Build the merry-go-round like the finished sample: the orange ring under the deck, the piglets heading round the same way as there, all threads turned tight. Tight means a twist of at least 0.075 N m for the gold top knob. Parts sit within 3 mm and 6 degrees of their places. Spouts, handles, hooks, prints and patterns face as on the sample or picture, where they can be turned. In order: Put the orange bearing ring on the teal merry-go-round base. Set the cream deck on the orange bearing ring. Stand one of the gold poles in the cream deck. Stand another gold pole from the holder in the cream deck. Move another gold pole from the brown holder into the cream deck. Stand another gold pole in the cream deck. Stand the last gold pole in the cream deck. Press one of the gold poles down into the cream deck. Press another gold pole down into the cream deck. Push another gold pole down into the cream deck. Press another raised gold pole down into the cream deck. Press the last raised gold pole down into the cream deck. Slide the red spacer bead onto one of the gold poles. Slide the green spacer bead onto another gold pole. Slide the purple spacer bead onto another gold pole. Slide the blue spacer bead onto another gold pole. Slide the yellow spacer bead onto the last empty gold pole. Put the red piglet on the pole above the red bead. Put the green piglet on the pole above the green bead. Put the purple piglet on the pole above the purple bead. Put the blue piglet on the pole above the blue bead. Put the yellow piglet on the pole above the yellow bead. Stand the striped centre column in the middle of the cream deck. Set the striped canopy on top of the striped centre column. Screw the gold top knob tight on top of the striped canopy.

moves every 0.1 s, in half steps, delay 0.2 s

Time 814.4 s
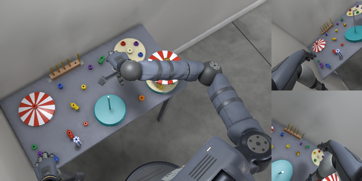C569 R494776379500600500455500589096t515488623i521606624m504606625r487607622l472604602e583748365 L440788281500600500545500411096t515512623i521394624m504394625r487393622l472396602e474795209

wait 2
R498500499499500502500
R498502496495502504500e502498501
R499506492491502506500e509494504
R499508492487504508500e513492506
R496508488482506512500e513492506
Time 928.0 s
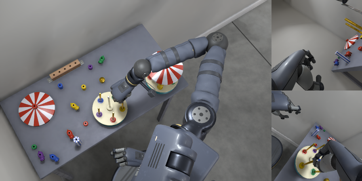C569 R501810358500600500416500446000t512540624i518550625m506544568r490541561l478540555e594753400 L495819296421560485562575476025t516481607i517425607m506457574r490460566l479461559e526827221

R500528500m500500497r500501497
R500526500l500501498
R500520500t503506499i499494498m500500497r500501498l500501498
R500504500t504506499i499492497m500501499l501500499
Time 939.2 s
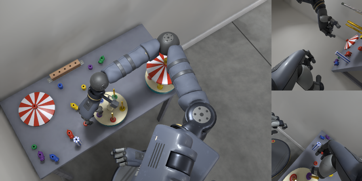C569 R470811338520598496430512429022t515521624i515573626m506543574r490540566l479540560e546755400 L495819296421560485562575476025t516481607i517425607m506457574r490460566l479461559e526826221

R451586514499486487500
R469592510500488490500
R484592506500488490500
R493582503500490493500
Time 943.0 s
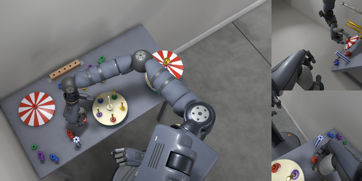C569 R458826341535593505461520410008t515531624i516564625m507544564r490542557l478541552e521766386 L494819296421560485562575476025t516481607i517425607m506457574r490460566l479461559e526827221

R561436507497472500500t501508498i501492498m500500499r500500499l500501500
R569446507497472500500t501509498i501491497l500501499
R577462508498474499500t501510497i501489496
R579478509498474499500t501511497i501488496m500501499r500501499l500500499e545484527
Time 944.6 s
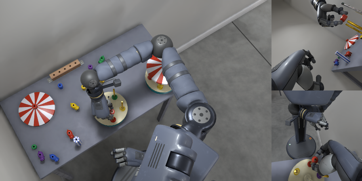C569 R490808345530594517504516401008t515531624i515564625m507544565r490542558l478541553e540756398 L495819296421560485562575476025t516481607i517425607m506457574r490460566l479461559e526827222

R500508500
R498512499
R498516499
R500512500
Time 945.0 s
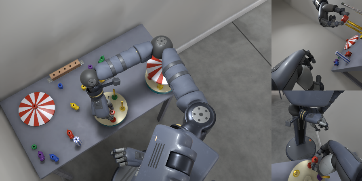C569 R490810345531594513505512401008t515531624i515564625m507544565r490542558l478541553e540758397 L495819296421560485562575476025t516481607i517425607m506457574r490460566l479461559e526827221

hold
hold
hold
R500516500502500501500
R500534500
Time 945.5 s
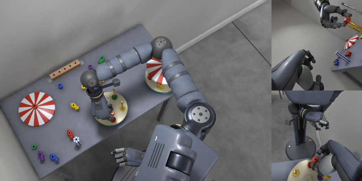C569 R490812345531594513505512401008t515531624i515564625m507544565r490542558l478541553e540760397 L495819296421560485562575476025t516481607i517425607m506457574r490460566l479461559e526827221

R500550500502500501500
R500558500e501522496
R501562498e499522494
R501562498
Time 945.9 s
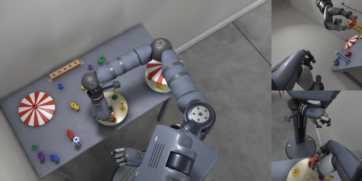C569 R490818345531594514505513401008t515531624i515564625m507544565r490542558l478541553e540763397 L495819296421560485562575476025t516481607i517425607m506457574r490460566l479461559e526827221

R500550500
R500532500t500503499i501496499
R500516500t500501500i500499500
Rt500499500i500501500
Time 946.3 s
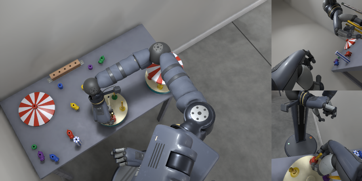C569 R490831345531594514505513401008t515531624i515564625m507544565r490542558l478541553e539768395 L495819296421560485562575476025t516481607i517425607m506457574r490460566l479461559e526827221

Rt500498500i500502500
Rt500496500i500503500
Rt500495500i500504500
Rt500494500i500504500m500499503r500500502l500499502
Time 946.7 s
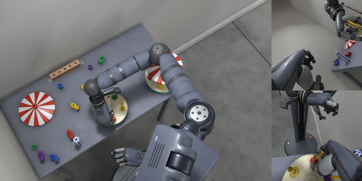C569 R490833345531594514505513401010t515530624i515566625m507544566r490542558l478541553e539769395 L495819296421560485562575476025t516481607i517425607m506457574r490460566l479461559e526827221

Ri500503500m500499505r500500504l501498503
Rm500500506l501498503
Rm499500505r500500503l501499503
Rm499500504l500500502
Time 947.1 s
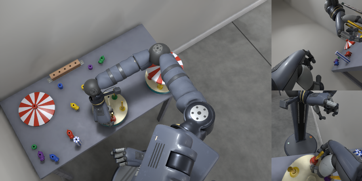C569 R490833345531594514505513401018t515524624i515570625m507544568r490542560l478540555e539769395 L495819296421560485562575476025t516481607i517425607m506457574r490460566l479461559e526827221

Rr500500502
Rt500499500r500500502l500500502
hold
Rr500499501
R500496500i499501500r500499501l500501501
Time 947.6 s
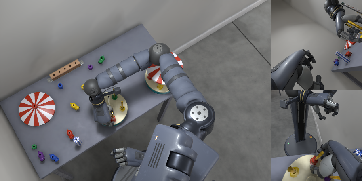C569 R490833345531594514505513401019t515523624i516571625m506543574r490542564l479538559e539769395 L495819296421560485562575476025t516481607i517425607m506457574r490460566l479461559e526827221

R498478499
R496456499500502500500i500499500r500499501
R487438501500514500500i500499500
R477428501497526500500e508464510
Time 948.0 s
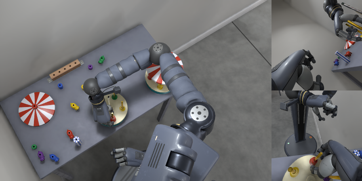C569 R490831345531594514505513401020t515522624i515572625m506543574r490541565l479539560e539768395 L495819296421560485562575476025t516481607i517425607m506457574r490460566l479461559e526827221

R470428501497532500500
R467436499497534500500
R460450494497532500500
R453464491497532500500
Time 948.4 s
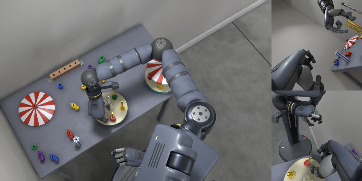C569 R485816345532594508489512401020t515522624i515571625m506543574r490540566l479539560e540761397 L495819296421560485562575476025t516481607i517425607m506457574r490460566l479461559e526827221

R447482485497532500500
R439496482497532500500
R431510476499534502500e467504484
R422520472498536503500e462504481
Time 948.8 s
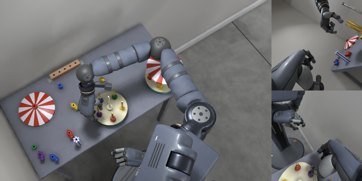C569 R474808342532595497462510408020t515522624i515571625m506543574r490540566l479539560e538759397 L495819296421560485562575476025t516481607i517425607m506457574r490460566l479461559e526827221

R419524470498536503500
R419526470498538503500
R419530470498538503500
R419532470498538503500
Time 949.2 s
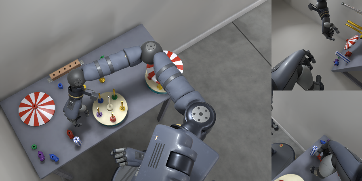C569 R457812335529595487439508421020t515522624i515571625m506543574r490540566l479539560e530760392 L495819296421560485562575476025t516481607i517425607m506457574r490460566l479461559e526827221

R421534469498538503500e459510468
R421536469499538504500e458506466
R423540470499538504500e456510462
R423542470499538504500
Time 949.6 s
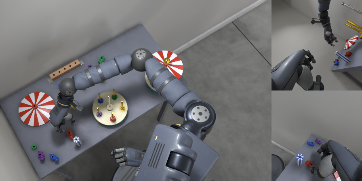C569 R439819329523595478419506441020t515522624i515571625m506543574r490540566l479539560e521763386 L495819296421560485562575476025t516481607i517425607m506457574r490460566l479461559e526827221

R425544471501538506500
R425546471502538504500
R426546470500538503500
R426546470499538504500
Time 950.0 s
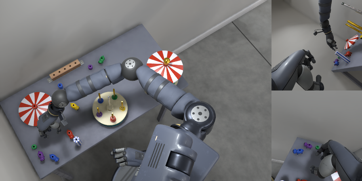C569 R424827323515595472407504463020t515522624i515571625m506543574r490540566l479539560e511766377 L495819296421560485562575476025t516481607i517425607m506457574r490460566l479461559e526827221

R427546471501536506500e465540429
R432544472501534506500e472554422
R447544478500528503500e479548426
R463542486500520503500e482532439
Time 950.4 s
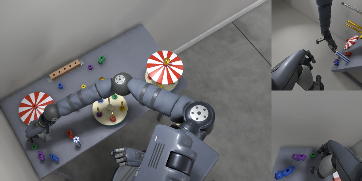C569 R406837316504595469400501493020t515522624i515571625m506543574r490540566l479539560e502771363 L495819296421560485562575476025t516481607i517425607m506457574r490460566l479461559e526827221

R480536493502512501500
R492524497
R498514499
hold
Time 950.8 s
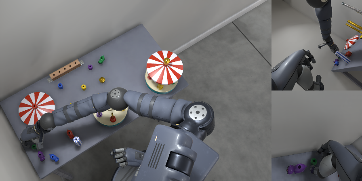C569 R399845313499595469400501506020t515522624i515571625m506543574r490540566l479539560e498779349 L494819296421560485562575476025t516481607i517425607m506457574r490460566l479461559e526827221

hold
hold
R500506500
R500512500t500503501i500496500
Rt500504501i500495500
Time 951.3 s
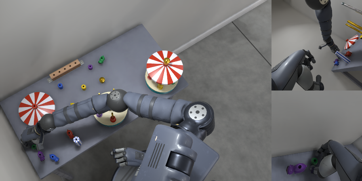C569 R398846313499595469400500506020t515522624i515571625m506543574r490540566l479539560e498780348 L495819296421560485562575476025t516481607i517425607m506457574r490460566l479461559e526827221

Rt500504500i500495500
Rt500506500i500495500
Rt500506500i500495500
Ri500495500
